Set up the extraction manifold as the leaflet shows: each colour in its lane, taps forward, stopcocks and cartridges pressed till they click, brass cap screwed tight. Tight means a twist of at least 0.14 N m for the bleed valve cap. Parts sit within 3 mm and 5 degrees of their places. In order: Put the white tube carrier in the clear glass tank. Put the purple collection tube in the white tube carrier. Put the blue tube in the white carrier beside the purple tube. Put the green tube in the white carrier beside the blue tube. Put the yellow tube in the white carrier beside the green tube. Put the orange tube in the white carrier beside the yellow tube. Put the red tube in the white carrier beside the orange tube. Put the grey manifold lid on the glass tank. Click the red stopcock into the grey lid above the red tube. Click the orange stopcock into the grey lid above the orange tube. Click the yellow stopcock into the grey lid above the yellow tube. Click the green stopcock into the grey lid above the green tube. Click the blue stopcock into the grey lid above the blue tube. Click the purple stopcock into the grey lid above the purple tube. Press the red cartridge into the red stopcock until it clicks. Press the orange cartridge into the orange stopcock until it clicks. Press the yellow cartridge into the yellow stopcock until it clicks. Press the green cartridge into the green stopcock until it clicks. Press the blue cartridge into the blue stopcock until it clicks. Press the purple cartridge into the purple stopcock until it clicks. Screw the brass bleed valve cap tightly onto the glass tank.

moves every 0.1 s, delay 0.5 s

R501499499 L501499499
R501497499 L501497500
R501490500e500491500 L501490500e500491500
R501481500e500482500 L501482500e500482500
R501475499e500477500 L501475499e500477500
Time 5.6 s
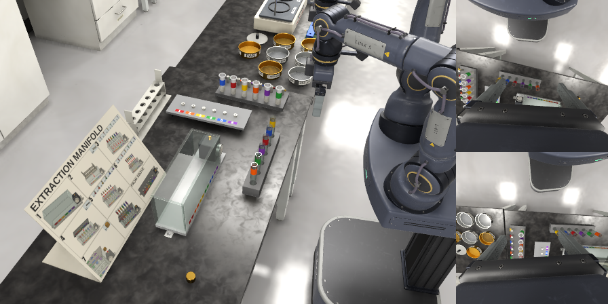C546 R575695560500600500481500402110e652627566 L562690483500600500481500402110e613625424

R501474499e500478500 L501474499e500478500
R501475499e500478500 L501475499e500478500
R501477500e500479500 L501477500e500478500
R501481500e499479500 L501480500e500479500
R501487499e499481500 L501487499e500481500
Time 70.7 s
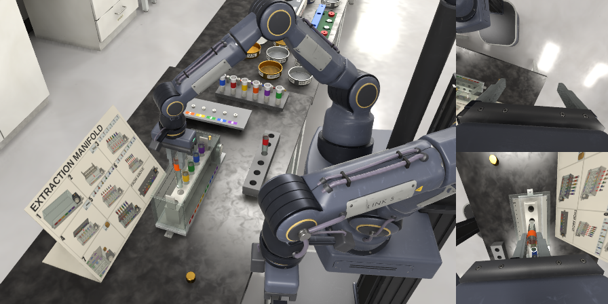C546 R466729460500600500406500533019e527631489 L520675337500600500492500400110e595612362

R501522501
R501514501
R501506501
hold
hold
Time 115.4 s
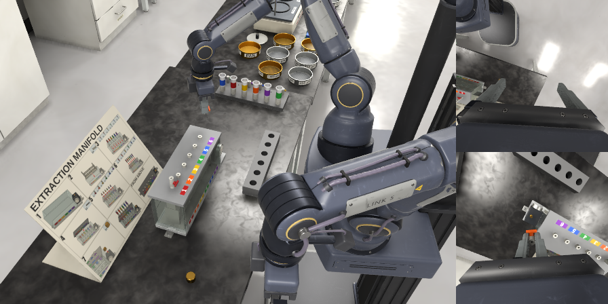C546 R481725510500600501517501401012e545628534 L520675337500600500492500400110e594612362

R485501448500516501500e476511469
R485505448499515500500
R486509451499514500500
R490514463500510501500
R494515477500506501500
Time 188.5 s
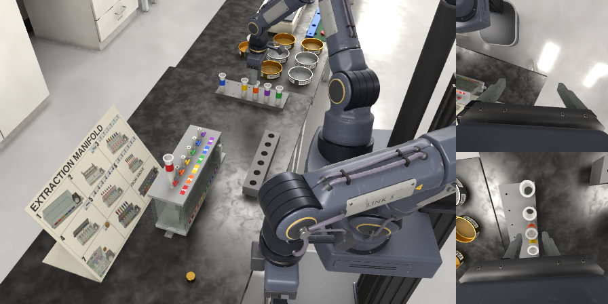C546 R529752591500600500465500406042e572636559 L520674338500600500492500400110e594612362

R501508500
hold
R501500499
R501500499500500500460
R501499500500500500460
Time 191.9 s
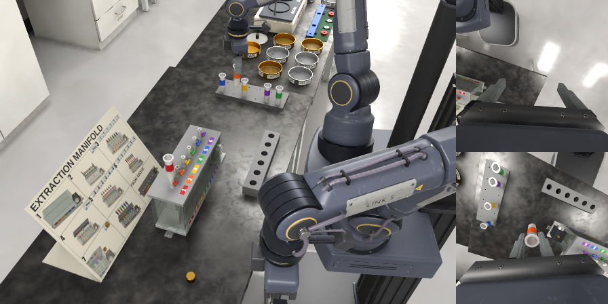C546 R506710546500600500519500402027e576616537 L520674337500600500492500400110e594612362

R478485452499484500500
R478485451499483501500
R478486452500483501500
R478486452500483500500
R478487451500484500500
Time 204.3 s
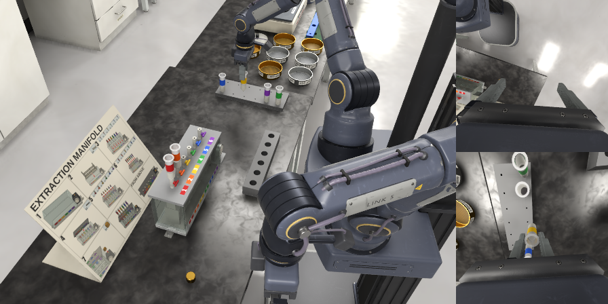C546 R515744589499600500473500404027e569635557 L520674338500600500492500400110e594612362

R483473454500484500500e499491489
R483474453500483500500
R484475455499483500500
R483475454499483500500
R483477454500484500500
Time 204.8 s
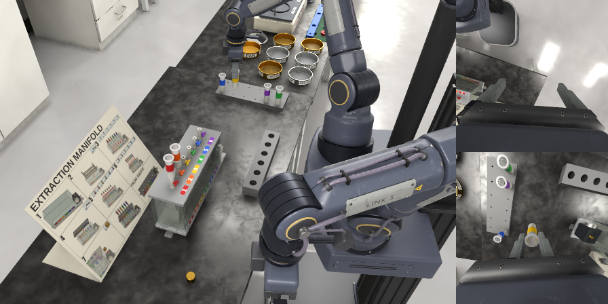C546 R506728566499600500501500400027e570625548 L520674338500600500492500400110e594612362

R482476452500483500500
R483477453500483500500
R483478452500483500500
R483479452499483500500
R482479452499483500500e476507494
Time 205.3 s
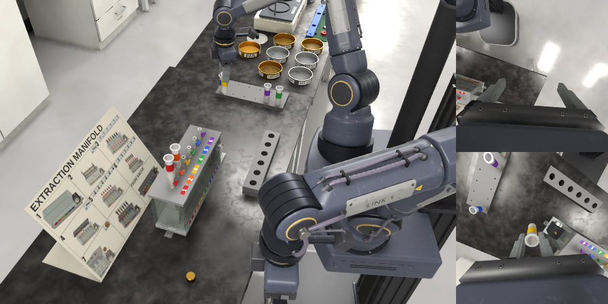C546 R496714541499600500532500405027e567622542 L520674337500600500492500400110e594612362

R482480452500483500500e474508493
R483481452500483500500
R483481451500482500500
R482483451500482501500
R482485450499482501500
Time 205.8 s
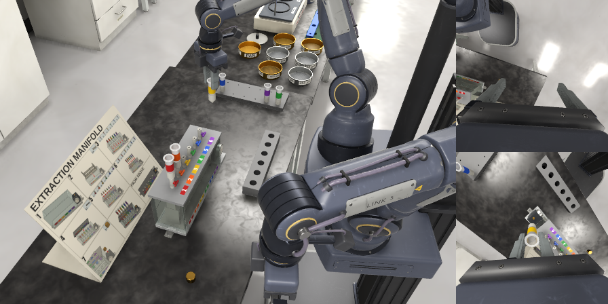C546 R487702516500600500560500420027e557623538 L520674337500600500492500400110e594612362

R482487451499482500500
R483493454500484500500
R486500461500486501500
R491509473500490501500e480513485
R496519486500495501500
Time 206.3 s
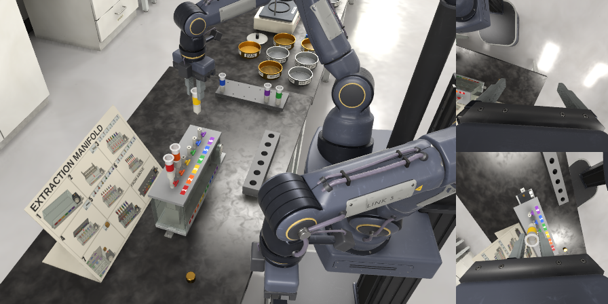C546 R476693490500600500583500444027e541628529 L520674337500600500492500400110e595612362

R499529496
R500534500
R501533501499500500500
R502527501
R502516501
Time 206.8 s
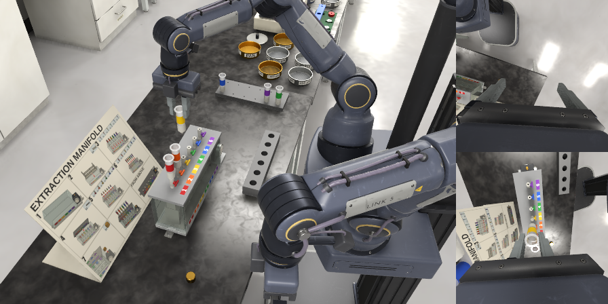C546 R469693469500600500594500466027e529634519 L520675337500600500492500400110e595612362

R501505501
hold
hold
hold
hold
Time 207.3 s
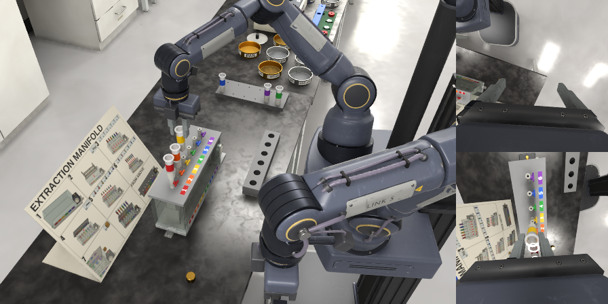C546 R468709469500600499594500466027e526638521 L520675337500600500492500400110e595612362

R501499501
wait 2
R502504502501500500500
R502508502
R502509502
R501507501500500499500
R501506501
R501507501
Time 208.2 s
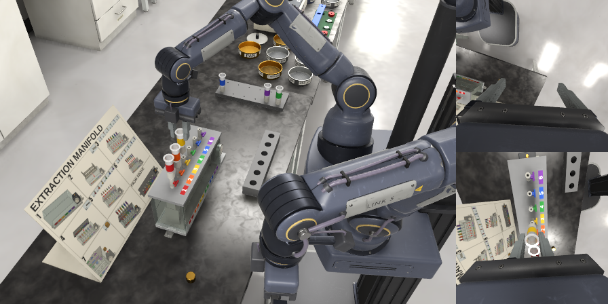C546 R468710469500600500594500466027e526638521 L520675337500600500492500400110e595612362

R502509501
R502510501
R502509501500500500500
hold
hold
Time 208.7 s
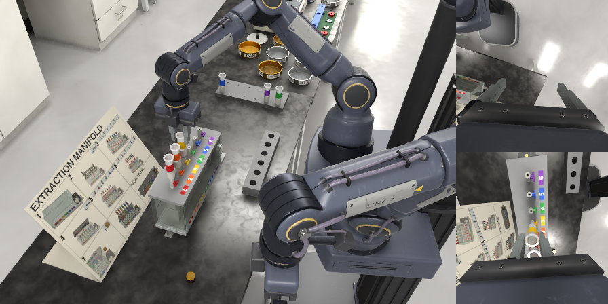C546 R469714470500600500594500466027e525639521 L520674337500600500492500400110e594612362

R502502501
R502498501
hold
hold
hold
hold
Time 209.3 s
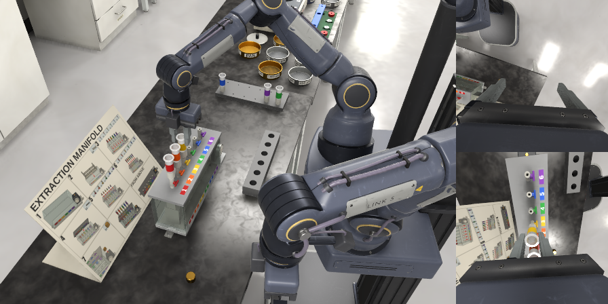C546 R469715469500600500594500466027e525639521 L520675337500600500492500400110e594612362

R501498501500500500510
hold
hold
hold
hold
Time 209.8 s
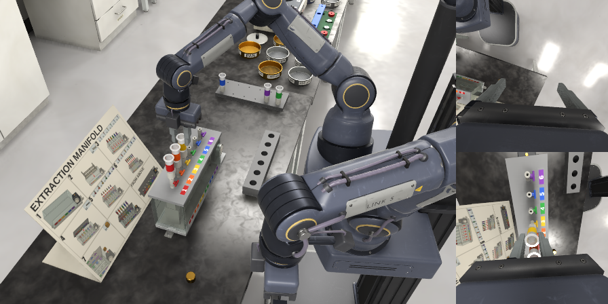C546 R469715470500600500594500466027e526639521 L520674337500600500492500400110e595612362

hold
R501487500e501499500
R502474501e504495500
R506472506500502500500
R511478513500505500505
R519487527500510500500
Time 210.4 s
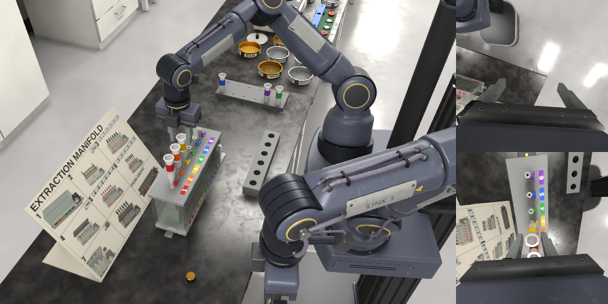C546 R469714470500600500594500466037e526639521 L520675337500600500492500400110e595612362

R526494538500515500500
R531502544500517500500
R533506546500518499500
R533509546500518499500
R533511546500518500500e540486518
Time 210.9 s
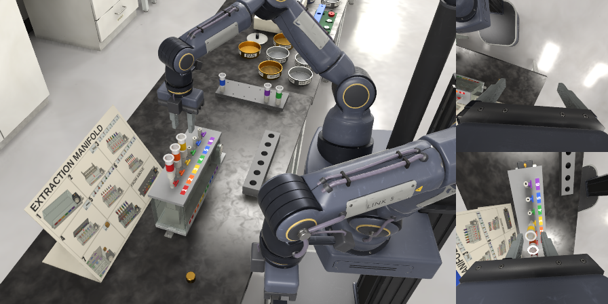C546 R473703475500600500591500459038e533633525 L520675337500600500492500400110e595612362

R533512545500518500500
R533513545500518500500
R532514544500517499500
R532515544500517499500
R532516545500518500500
